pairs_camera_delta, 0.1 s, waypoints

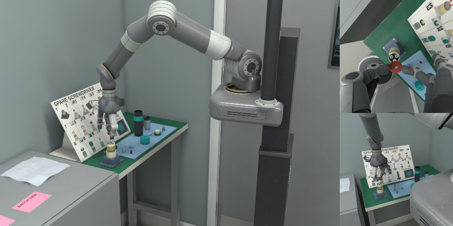R -260 87 2009, 0 94 33, -34 -31 88, 27, tips 0 -28 158, 30 100 174, 0 23 160, -30 100 173. Base. Camera 899, 0 -94 -34

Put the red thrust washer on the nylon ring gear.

position x=-4 y=+36 z=+4 rotation rx=+0.1 ry=+0.3 rz=+0.2 grip=-15 thumb thumb_x=+0 thumb_y=+3 thumb_z=-1 index index_x=+0 index_y=+0 index_z=+0 middle middle_x=+0 middle_y=-4 middle_z=-2 ring ring_x=+0 ring_y=+0 ring_z=+0 | base forward=+1 left=+0 turn_left=+0.0
